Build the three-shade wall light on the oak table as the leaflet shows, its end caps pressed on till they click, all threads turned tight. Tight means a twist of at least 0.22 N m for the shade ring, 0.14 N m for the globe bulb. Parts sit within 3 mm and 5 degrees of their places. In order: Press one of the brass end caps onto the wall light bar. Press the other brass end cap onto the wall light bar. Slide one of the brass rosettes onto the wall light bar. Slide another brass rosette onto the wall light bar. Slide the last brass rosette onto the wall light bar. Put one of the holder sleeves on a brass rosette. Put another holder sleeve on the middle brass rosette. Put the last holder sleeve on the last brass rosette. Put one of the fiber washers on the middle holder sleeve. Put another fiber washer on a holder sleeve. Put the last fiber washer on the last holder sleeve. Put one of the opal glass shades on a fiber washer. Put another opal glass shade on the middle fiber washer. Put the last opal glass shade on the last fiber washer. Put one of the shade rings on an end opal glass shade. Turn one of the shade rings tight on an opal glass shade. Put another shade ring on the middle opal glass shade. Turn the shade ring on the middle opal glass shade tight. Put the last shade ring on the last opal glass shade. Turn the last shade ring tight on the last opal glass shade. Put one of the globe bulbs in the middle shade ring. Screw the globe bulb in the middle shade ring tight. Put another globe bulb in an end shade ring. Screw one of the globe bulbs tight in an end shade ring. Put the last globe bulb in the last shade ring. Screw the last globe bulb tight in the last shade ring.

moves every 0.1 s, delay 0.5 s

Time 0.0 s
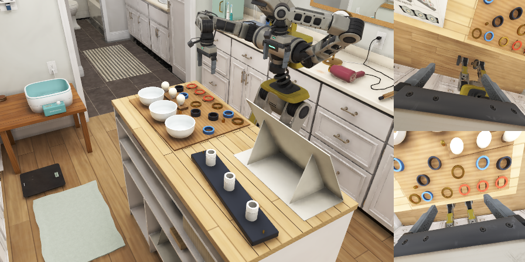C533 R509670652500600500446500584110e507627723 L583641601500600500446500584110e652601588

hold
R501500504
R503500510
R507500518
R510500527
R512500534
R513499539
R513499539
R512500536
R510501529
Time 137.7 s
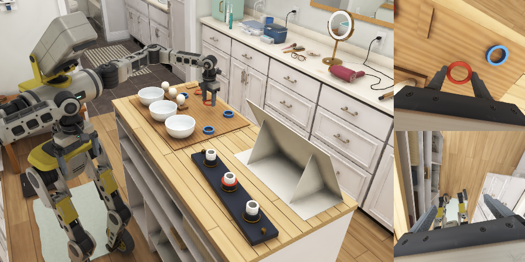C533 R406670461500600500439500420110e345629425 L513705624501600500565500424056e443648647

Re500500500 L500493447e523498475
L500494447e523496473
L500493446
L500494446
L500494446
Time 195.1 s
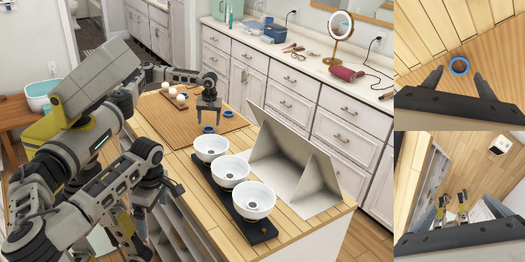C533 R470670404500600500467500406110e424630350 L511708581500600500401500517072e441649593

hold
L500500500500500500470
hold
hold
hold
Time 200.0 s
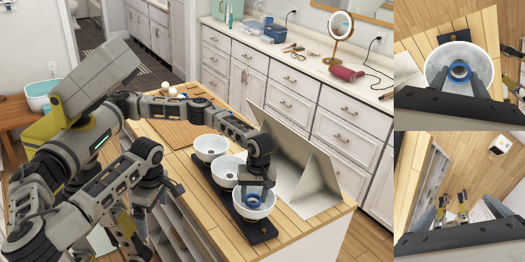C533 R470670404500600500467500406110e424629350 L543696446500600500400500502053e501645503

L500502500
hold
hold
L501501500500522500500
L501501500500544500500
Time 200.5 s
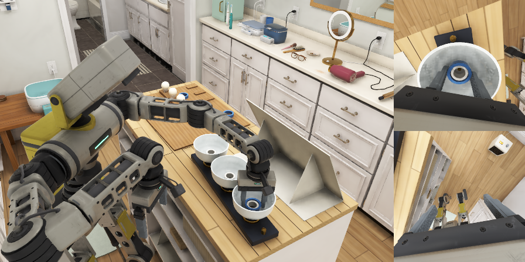C533 R470670404500600500467500406110e424629350 L544701446500600501400500502053e501648503

L501501500500552500500
L500501500500552500500
L500501500500552500500
L500501500500552500500
L500501500500552500500
L500501500500552500500
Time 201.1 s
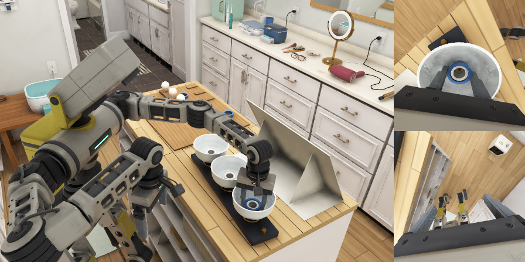C533 R470670404500600500467500406110e424629350 L544701446500600501410499543053e501648503

L500501500500552500500
L500501500500552500500
L500501500500552500500
L500501500500552500500
L500501500500552500500
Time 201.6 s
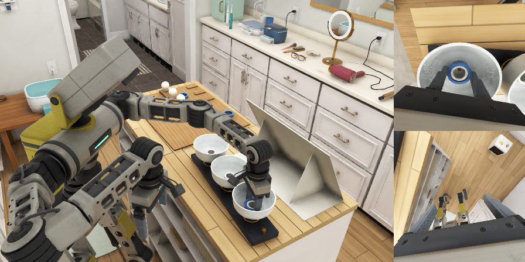C533 R470670404500600500467500406110e424629350 L544701446500600501485499599053e501648503

L500501500500552500500
L500501500500552500500
L500501500500552500500
L500501500500552500500
L500501500500552500500
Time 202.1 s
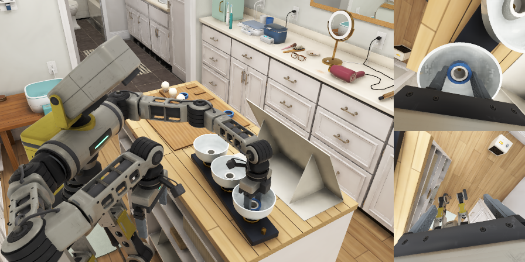C533 R470670404500600500467500406110e424629350 L544701445501600500573499568053e501648504

L500500500500552500500
L501500500500552500500
L501500500500552500500
L501500500500552500500
L501500500500553500500
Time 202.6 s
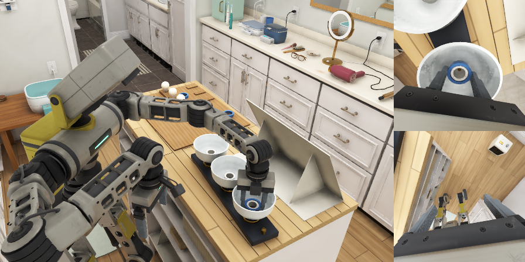C533 R470670404500600500467500406110e424629350 L544701445500600499597499477053e501648504

L501500500500553500500
L501500500500552500500
L501500500500552500500
L501500500500552500500
L501500500500548500500
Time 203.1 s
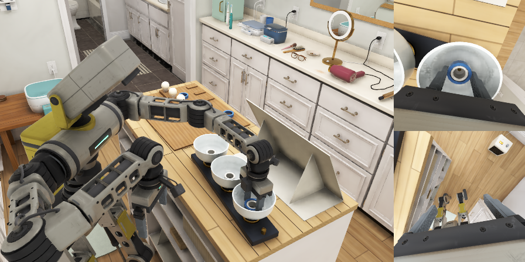C533 R470670404500600500467500406110e424629350 L544701445500600499535500406053e501648504

L501500500500530500500
L501500500500511500500
hold
hold
L501500500500498500510
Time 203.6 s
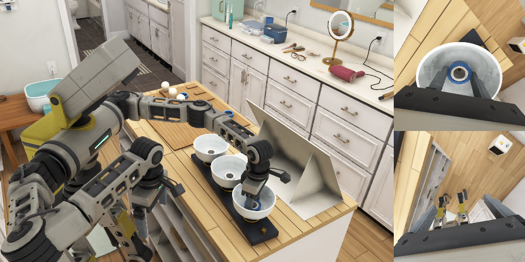C533 R470670404500600500467500406110e424629350 L544701446499600500442500418053e501648503

L501500500500492500508
L500500500500473500500
L500500500500455500500
L500500500500447500500
L500500500500445500500
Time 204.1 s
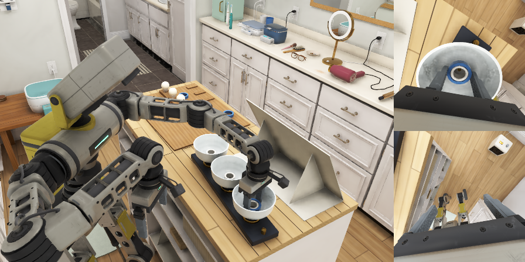C533 R470670404500600500467500406110e424629350 L544701446499600500429500430053e501648503

L500500500500445500500
L500499500500445500500
L500500500500445500500
L500500500500445500500
L500500500500445500500
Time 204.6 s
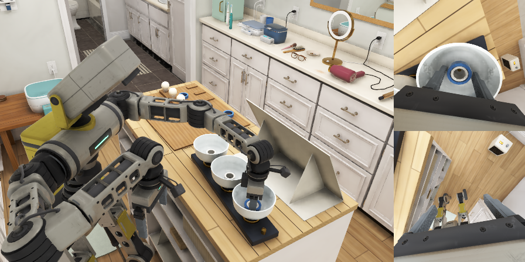C533 R470670404500600500467500406110e424629350 L544701446499600500489500401061e501648504

L500500500500445500500
L500500500500445500500
L500500500500445500500
L500500500500445500500
L500500500500445500500
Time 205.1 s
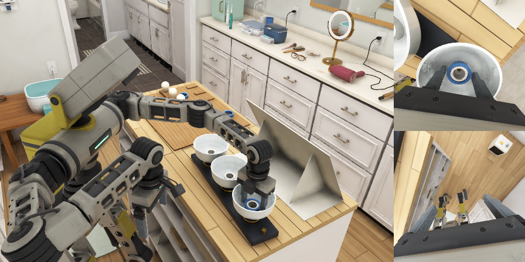C533 R470670404500600500467500406110e424629350 L544701446500600500580500440061e501648504

L500500500500445500500
L500500500500445500500
L500500500500445500500
L500500500500445500500
L499500500500445500500
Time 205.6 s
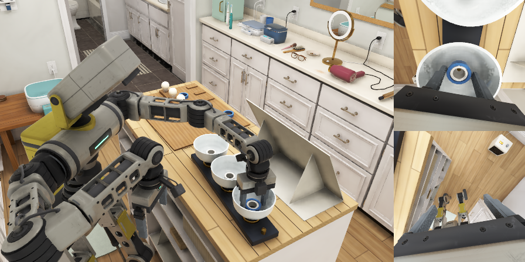C533 R470670404500600500467500406110e424629350 L544701446500600500593500538061e501648504

L499500500500445500500
L500500500500444500500
L500500500500444500500
L500500500500445500500
L500500500500445500500
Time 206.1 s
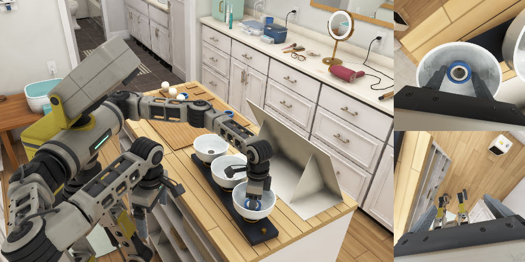C533 R470670404500600500467500406110e424629350 L544701446501600500515500599061e501648504

L500500500500445500500
L500500500500445500500
L500500500500445500500
L500500500500449500481
L500500500500466500500
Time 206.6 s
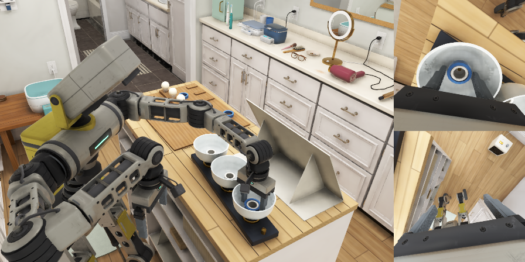C533 R470670404500600500467500406110e424629350 L544701446500600501422500563061e501648504

L500500500499489500500
L500500500499519500500
L500500500500543500500
L500500500500554500500
L500500500500556500500
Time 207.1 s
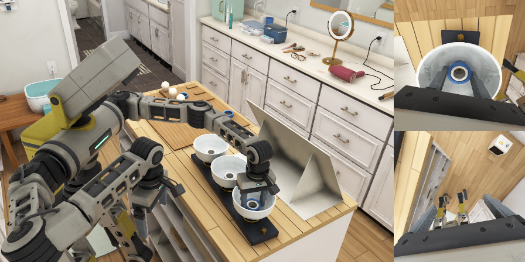C533 R470670404500600500467500406110e424629350 L544701446500600501404500471053e501649503

L500500500500556500500
L500500500500555500500
L500500500500555500500
L500500500500556500500
L500500500500556500500
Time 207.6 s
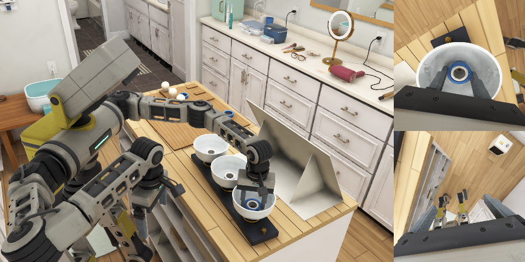C533 R470670404500600500467500406110e424629350 L544701446500600500404500528053e501649504

L500500500500556500500
L500500500500556500500
L500500500500556500500
L500500500500556499500
L500500500500556499500
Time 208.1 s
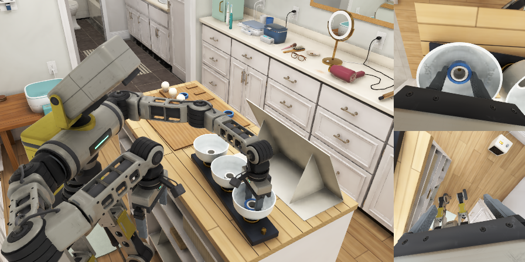C533 R470670404500600500467500406110e424629350 L544701446500600500476500597053e501649504

L500500500500556500500
L500500500500555500500
L500500500500555500500
L500500500500556500500
L500500500500556500500
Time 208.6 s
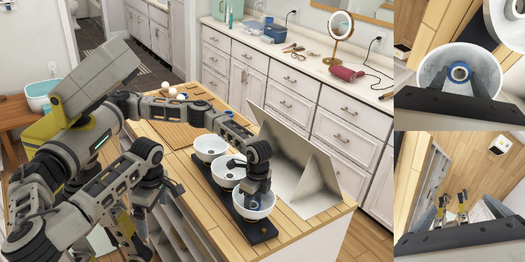C533 R470670404500600500467500406110e424629350 L544701445501600500573500569053e501648504

L500500500500556500500
L501500500500556500500
L501500500500556500500
L501500500500556500500
L501500500500556500500
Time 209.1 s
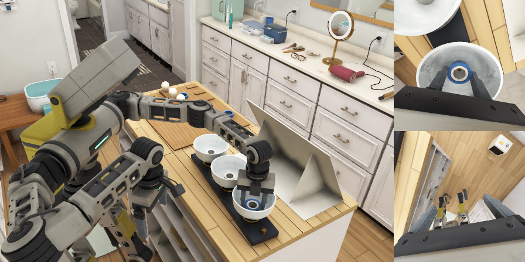C533 R470670404500600500467500406110e424629350 L544701445500600499596500472053e501648504

L501500500500555500500
L501500500500555500500
L501500500499556500500
L501500500499552500500
L501500500500532500500
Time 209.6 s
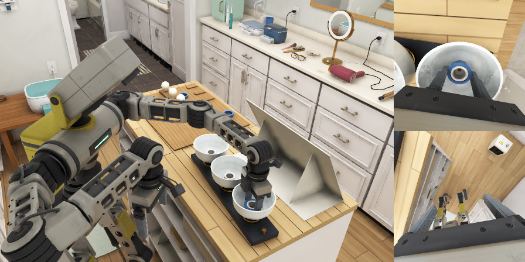C533 R470670404500600500467500406110e424629350 L543701446499600500523500403053e501648503

L501500500500512500500
hold
hold
L501500500499497500510
L501500500499492500508
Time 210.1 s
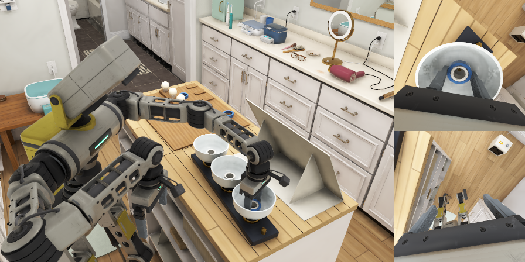C533 R470670404500600500467500406110e424629350 L544702446499600501432500426053e501648503

L500500500500474500500
L499500500500455500500
L500500500500446500500
L500500500500445500500
L500501500500445500500
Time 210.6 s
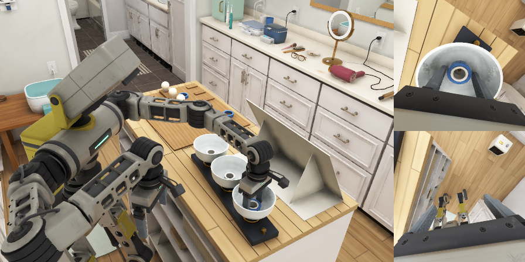C533 R470670404500600500467500406110e424629350 L544701446500600500431500428063e501648503

L500500500500445500500
L500500500500445500500
L500500500500445500500
L500500500500445500500
L500500500500445500500
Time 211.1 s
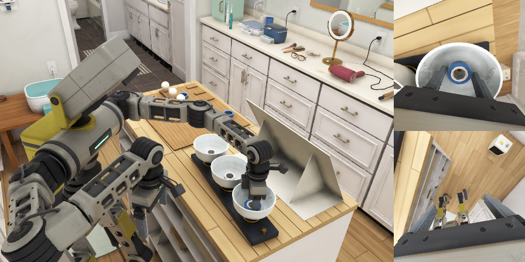C533 R470670404500600500467500406110e424629350 L544701445500600500510500401061e501648504

L500500500500445500500
L500500500500445500500
L500500500500445500500
L500500500500445500500
L500500500500445500500
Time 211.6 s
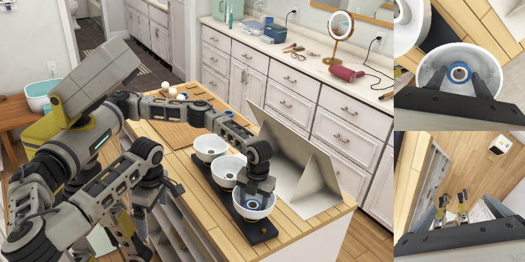C533 R470670404500600500467500406110e424629350 L544702446500600500591500458061e501649504

L500500500500445500500
L500500500500445500500
L500500500500445500500
L500500500500445500500
L500500500500445500500
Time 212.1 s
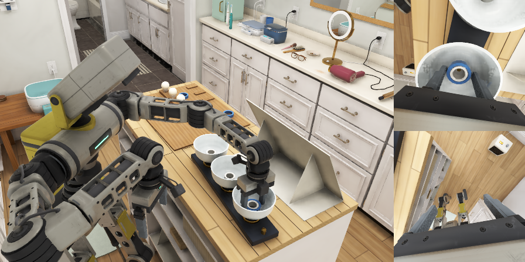C533 R470670404500600500467500406110e424629350 L544702446500600500582500557061e501649504

L499500500500445500500
L499500500500445500500
L500500500500445500500
L500500500500445500500
L500500500500445500500
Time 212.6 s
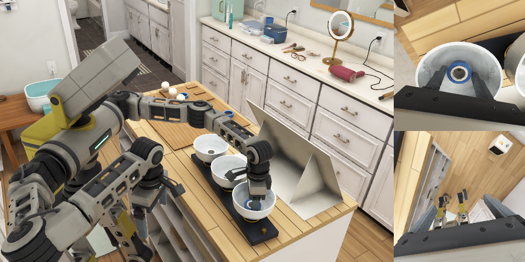C533 R470670404500600500467500406110e424629350 L544702446500600500493500600061e501649504

L500499500500445500500
L500499500500445501500
L500500499500449501481
Re500500500 L500501500500466500500e500496499
L500500500500489500500
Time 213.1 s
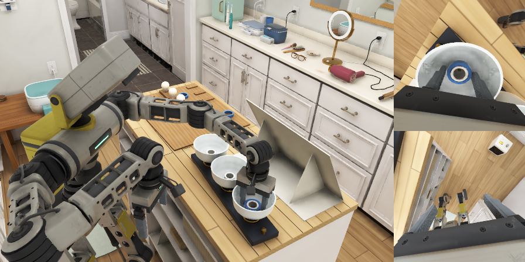C533 R470670404500600500467500406110e424629350 L544702446500600500411500545061e501649504

L500501500500519500500
L500501500500543500500
L500501500500554500500
L500501500500556499500
L500501500500556499500
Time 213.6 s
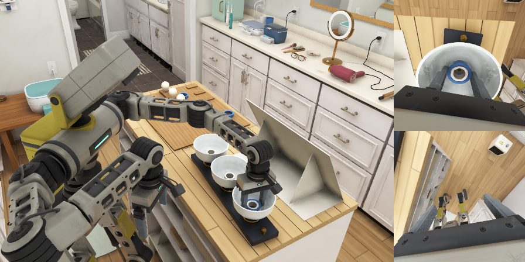C533 R470670404500600500467500406110e424629350 L544701446499600500406499466053e501648503

L500501500500555500500
L501501500500555500500
L500501500500556500500
L500501500500556500500
L500501500499556500500
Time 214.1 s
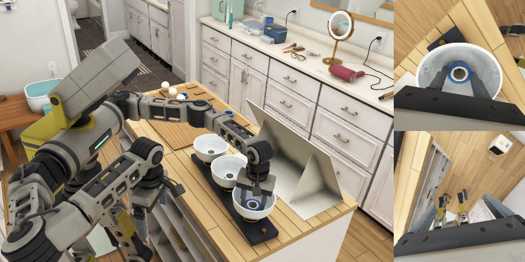C533 R470670404500600500467500406110e424629350 L544701446500600501412499548053e501648503

L500501500499556500500
L500501500499556500500
L500501500499556500500
L500501500499556500500
L500501500500555500500
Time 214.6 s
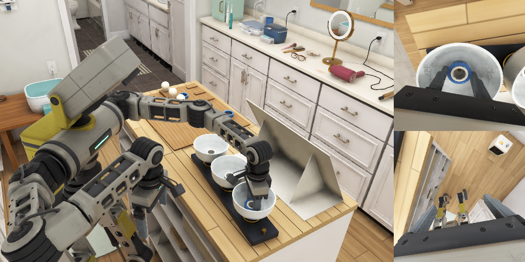C533 R470670404500600500467500406110e424629350 L544701446500600501497499600053e501648503

L500501500500555500500
L500501500500556501500
L500501500500556501500
L500501500500556500500
L500501500500556500500
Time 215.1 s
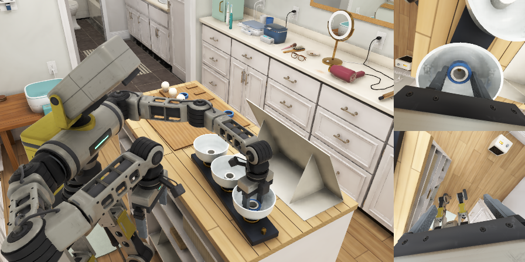C533 R470670404500600500467500406110e424629350 L544702446501600500585499552053e501648504

L500501500500556500500
L500501500500556500500
L500501500500556500500
L500501500500555500500
L500501500500555500500
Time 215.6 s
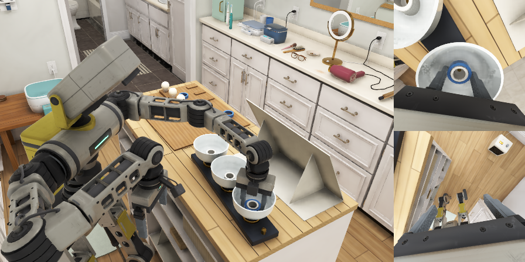C533 R470670404500600500467500406110e424629350 L544702446500600499588499452053e501648504

L500501500500556500500
L500501500500556500500
L500501500500552500500
L500501500500533500500
hold
